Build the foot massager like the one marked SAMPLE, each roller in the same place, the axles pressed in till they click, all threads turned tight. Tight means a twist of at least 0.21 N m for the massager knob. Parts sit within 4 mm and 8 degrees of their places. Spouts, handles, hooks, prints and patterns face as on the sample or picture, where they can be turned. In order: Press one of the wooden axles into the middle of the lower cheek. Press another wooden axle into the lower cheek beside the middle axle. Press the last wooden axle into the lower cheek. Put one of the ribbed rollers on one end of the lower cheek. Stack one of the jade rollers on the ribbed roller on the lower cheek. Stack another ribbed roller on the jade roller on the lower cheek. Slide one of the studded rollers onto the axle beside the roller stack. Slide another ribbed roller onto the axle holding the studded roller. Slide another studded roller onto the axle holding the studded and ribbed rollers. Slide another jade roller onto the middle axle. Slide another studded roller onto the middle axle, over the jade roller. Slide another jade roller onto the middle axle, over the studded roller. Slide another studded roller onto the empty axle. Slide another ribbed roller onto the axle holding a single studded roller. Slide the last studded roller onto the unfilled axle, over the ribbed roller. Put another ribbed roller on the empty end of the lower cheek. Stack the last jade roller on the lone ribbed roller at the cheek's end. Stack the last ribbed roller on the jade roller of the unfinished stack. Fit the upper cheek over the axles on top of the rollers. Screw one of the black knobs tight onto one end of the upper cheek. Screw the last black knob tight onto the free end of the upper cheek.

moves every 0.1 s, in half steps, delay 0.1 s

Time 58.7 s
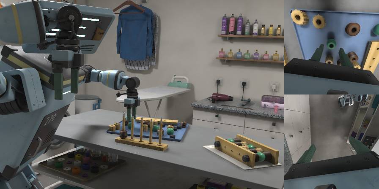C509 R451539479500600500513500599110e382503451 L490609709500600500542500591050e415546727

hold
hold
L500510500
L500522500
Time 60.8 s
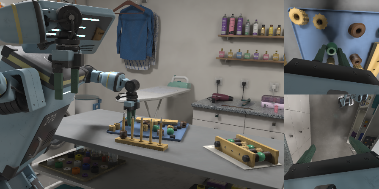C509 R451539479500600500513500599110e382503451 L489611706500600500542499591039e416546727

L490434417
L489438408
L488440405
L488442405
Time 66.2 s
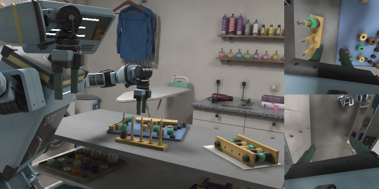C509 R451539479500600500513500599110e382503451 L508592666499600500542501591051e453553715

L584550553
L582548552
L568546544e522506484
L548540530e517502488
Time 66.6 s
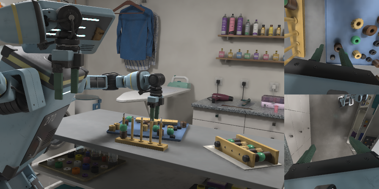C509 R451539479500600500513500599110e382503451 L524601676499600500542501591051e458556712

L529530517e508506493
L513524506e501508497
L504514501e499506498
L499510498499500498500
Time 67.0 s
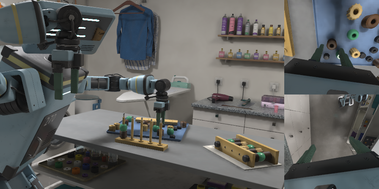C509 R451539479500600500513500599110e382503451 L531608681499600500542500591051e461557710

L500506500
hold
L500500500
hold
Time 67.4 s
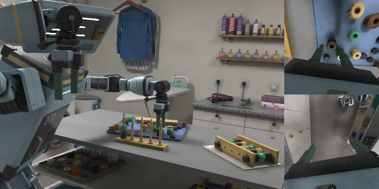C509 R451539479499600500513500599110e382503451 L531610681500600500542500591051e460558710

hold
L502510499
L504522501
L503532501
L502534499
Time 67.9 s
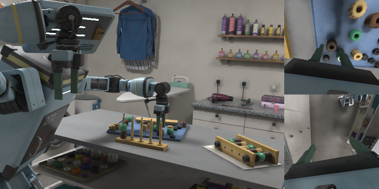C509 R451539479500600500513500599110e382503451 L531612681500600500542500591051e460558710

L499530498
L500520500
L500512500
hold
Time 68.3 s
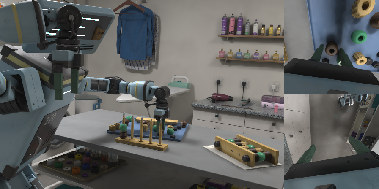C509 R451539479500600500513500599110e382503451 L531618681500600500542500591051e460560710

hold
hold
L500498500500500500474
hold
hold
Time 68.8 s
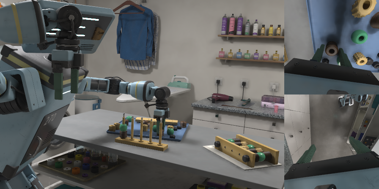C509 R451539479500600500513500599110e382503451 L531618681500600500542500591040e460561710

hold
L498492501
L497476499
L487456492
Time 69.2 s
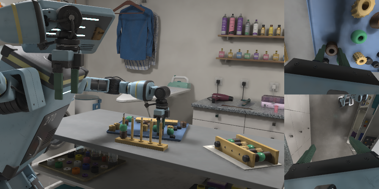C509 R451539479500600500513500599110e382503451 L531617681500600500542500591038e460560710

L467440480
L448432467
L434434457
L424438452
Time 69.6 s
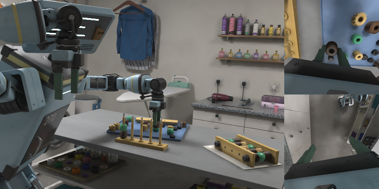C509 R451539479500600500513500599110e382502451 L523604675501600500542500591038e457557712

L421440449
L421442449
L421442449e488478508
L420440447e495476504
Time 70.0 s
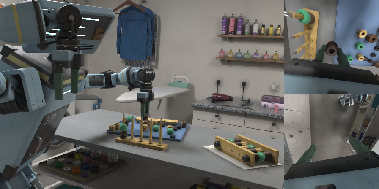C509 R451539479499600500513500599110e382502451 L507591665501600500542500591038e452553716

L418442448
L422444451
L427448454
L439464460
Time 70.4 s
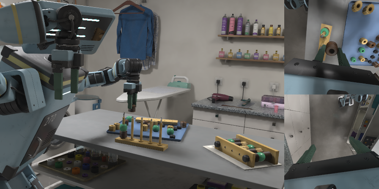C509 R451539479500600500513500599110e382503451 L490579654501600500542499591038e452549716

L459484472
L477502483
L491512493501500502500
L499516498
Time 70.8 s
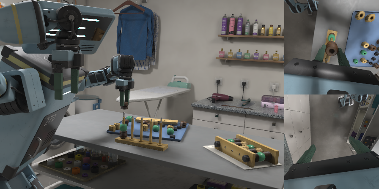C509 R451539479500600500513500599110e382503451 L482577648500600500542500591038e454547715

L500516500
L500512500
L500508500
hold
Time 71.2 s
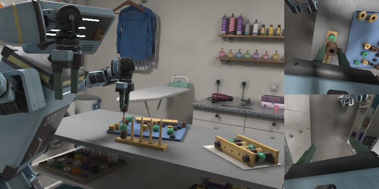C509 R451539479500600500513500599110e382503451 L482579648500600500542500591038e454548715

hold
hold
L501514502
L503530501
L502538499
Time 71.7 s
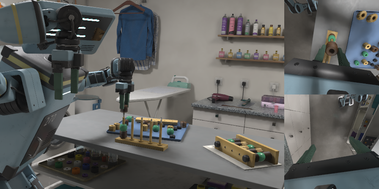C509 R451539479500600500513500599110e382503451 L482581649500600500542500591038e453549716

L500538500
L500542500
L500546500
L500540500
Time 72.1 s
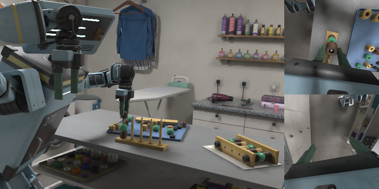C509 R451539479500600500513500599110e382503451 L482589649500600500542500591038e452552716

L500530500
L500516500
hold
hold
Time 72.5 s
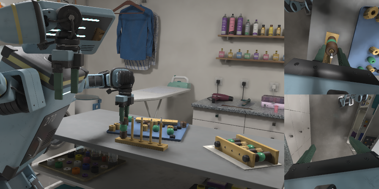C509 R451539479500600500513500599110e382503451 L482596649500600500542500591038e450553717

L500500500500500500512
hold
hold
hold
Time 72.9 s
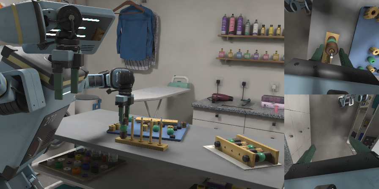C509 R451539479500600500513500599110e382503451 L482596649500600500542500591050e450553717

L500490500
L500474500
L501454504e502478499
L505434509e504474499
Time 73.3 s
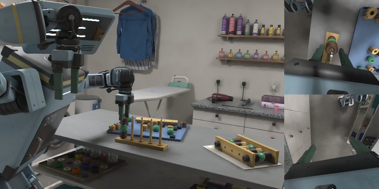C509 R451539479500600500513500599110e382503451 L482593649500600500542500591050e451553717

L511436519
L515462531
L525490546500502500500
L533516565500506500500
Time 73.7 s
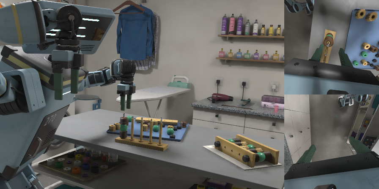C509 R451539479500600500513500599110e382503451 L485582652500600500542500591050e450549717

L540532577500506500500
L542542585500506500500
L545544586500508500500
L545544586501508497500
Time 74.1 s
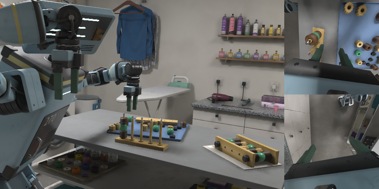C509 R451539479500600500513500599110e382503451 L492587668499600500546501589050e440550722

L545544586501508497500
L545546586502508499500
L543546582500508500500
L542546579499506498500
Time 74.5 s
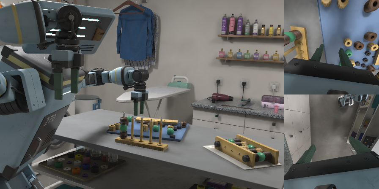C509 R451539479500600500513500599110e382503451 L502597687499600500551500586050e435551723

L536540566501504497500
L525534546
L513528525
L505520509
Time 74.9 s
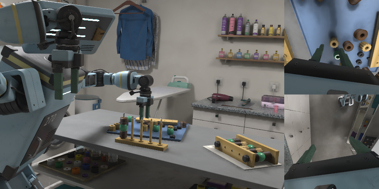C509 R451539479500600500513500599110e382503451 L509606701500600500554500584050e435552723

L502514499
L501510497
L500506500
L500502500
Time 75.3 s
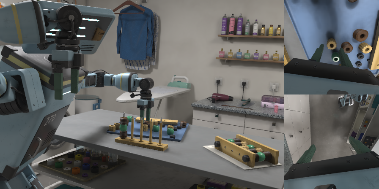C509 R451539479500600500513500599110e382503451 L509609702500600500554500584050e436553723

hold
hold
L500516500
L498530501
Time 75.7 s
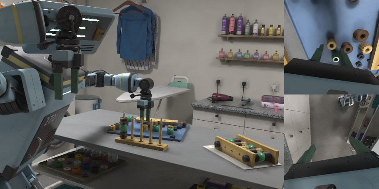C509 R451539479500600500513500599110e382503451 L509610702500600500554500584050e436553723

L498534501
L498528501
L500518500
L500506500
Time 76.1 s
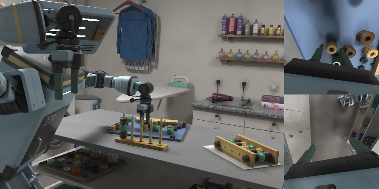C509 R451539479500600500513500599110e382503451 L509616702500600500554500584050e436554723

hold
hold
L500500500500500500475
hold
hold
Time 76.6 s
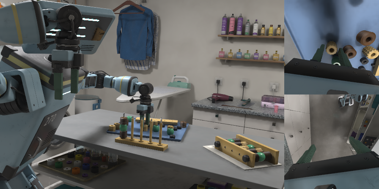C509 R451539479500600500513500599110e382503451 L509617702500600500554500584039e436554723

hold
L500492500
L499476498
L497456484
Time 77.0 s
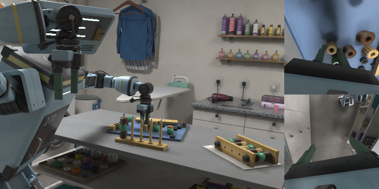C509 R451539479500600500513500599110e382503451 L509615702500600500554500584037e436554723

L489440462
L483432438500498500500
L479436421499494503500e514490497
L475440411499492503500
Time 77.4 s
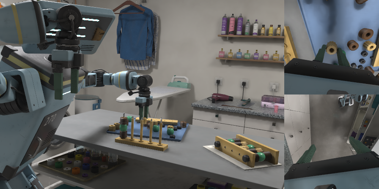C509 R451539479500600500513500599110e382503451 L506601690500600500552500585037e437552723

L477442409500492500500
L474446407500492500500
L474444407498492501500
L474444407499494503500e552492478
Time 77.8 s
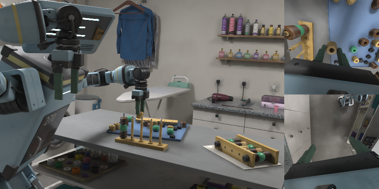C509 R451539479499600500513500599110e382503451 L501590673501600500548499588037e442551721

L477444409501494502500e563486468
L477446410501492502500
L476450413498494501500
L479462427498496501500
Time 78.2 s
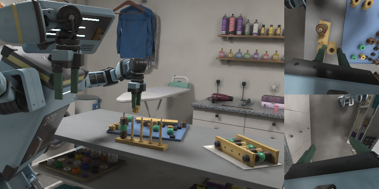C509 R451539479500600500513500599110e382503451 L496579653500600501543499590037e455549714

L486478448e535482473
L491496469e516482486
L498510488e503494497
L499516498e497502503
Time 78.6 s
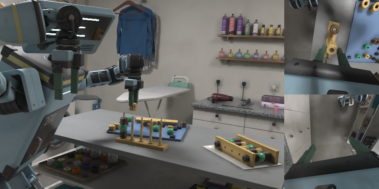C509 R451539479499600500513500599110e382503451 L494575643500600500542500591037e463546709

L500516500e494502506
L500510500
L500506500
L501506502
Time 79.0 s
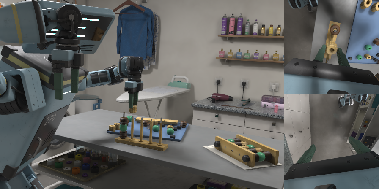C509 R451539479500600500513500599110e382503451 L494578643500600500542500591037e462546709

hold
L500500500
hold
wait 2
L500514500
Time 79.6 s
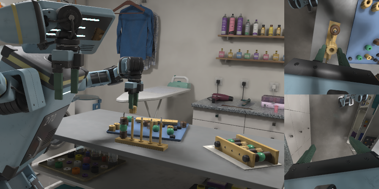C509 R451539479500600500513500599110e382503451 L494578643500600500542500591037e462546709

L502528499
L501536502
L500538500
L500544500
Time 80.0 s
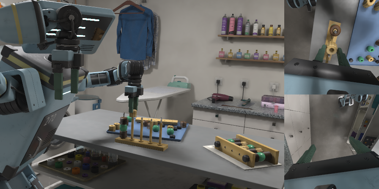C509 R451539479500600500513500599110e382503451 L494584643500600500542500591037e461548710

L500552500
L500562500
L500568500
L500568500
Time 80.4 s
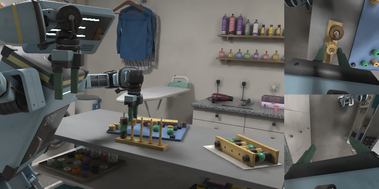C509 R451539479500600500513500599110e382503451 L494596643500600500542500591037e460552711

L500562500
L500548500
L500530500
L500514500
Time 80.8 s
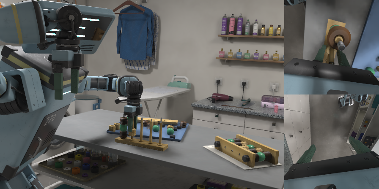C509 R451539479500600500513500599110e382503451 L494608643500600500542500591037e459557711

L500504500
hold
hold
L500500500500500500513
hold
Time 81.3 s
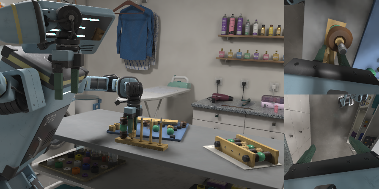C509 R451539479500600500513500599110e382503451 L494609643500600500542500591037e459558711

hold
hold
L500490500
L500474500e502486499
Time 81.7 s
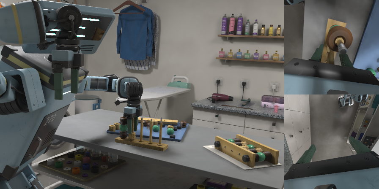C509 R451539479500600500513500599110e382503451 L494609643500600500542500591050e459558711

L500450500e504476499
L500426500e506474498
L502414506e507470495
L505414513
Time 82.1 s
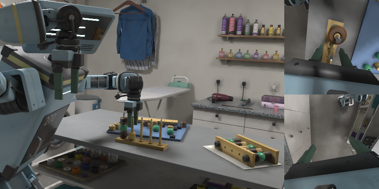C509 R451539479499600500513500599110e382503451 L494599643500600500542500591050e459554711

L509434526
L514466542
L521496560500498500500
L528514579500496500500
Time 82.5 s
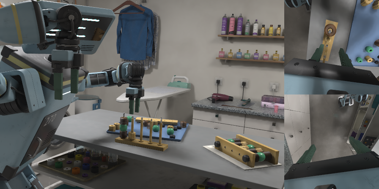C509 R451539479500600500513500599110e382503451 L496585650500600500542500591050e455549714

L532524591
L533530594502496499500
L533530594
L533530594500498500500
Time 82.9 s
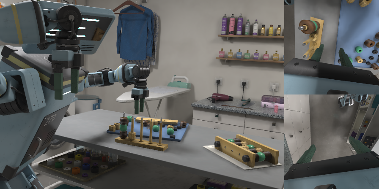C509 R451539479500600500513500599110e382503451 L502590667500600500540500592050e447550719

L533530594500496500500
L534532596
L534532596
L534530596501496497500
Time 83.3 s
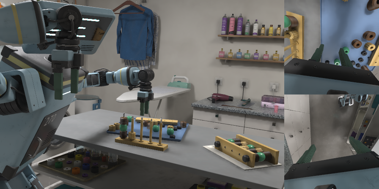C509 R451539479500600500513500599110e382503451 L509596688499600500538501593050e441551721

L532530593e497494503
L530530587e506496498
L526528574502498499500
L518528551
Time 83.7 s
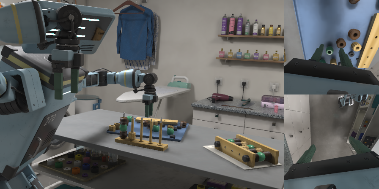C509 R451539479500600500513500599110e381503451 L515603708500600500536500593050e440551722

L512524530
L506520511
L501514502
L499510498
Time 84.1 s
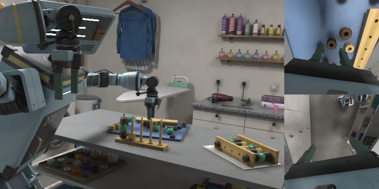C509 R451539479500600500513500599110e382503451 L518608715500600500536500593050e442552721

hold
L500502500
hold
hold
hold
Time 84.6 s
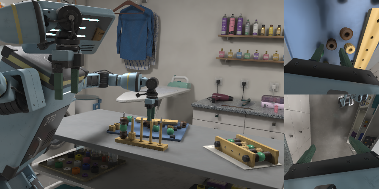C509 R451539479500600500513500599110e382503451 L518609715500600500536500593050e442553721

L500510500
L500522500
L500532500
L500536500
L502530499
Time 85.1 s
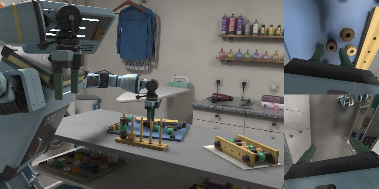C509 R451539479500600500513500599110e382503451 L518613715500600500536500593050e442554721

L500520500
L500510500
hold
hold
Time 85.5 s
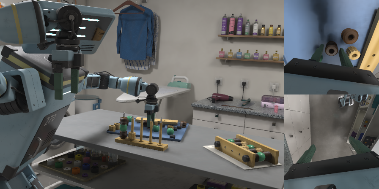C509 R451539479500600500513500599110e382503451 L518618715500600500536500593050e442555721

L500500500500500500475
hold
hold
hold
L500498500
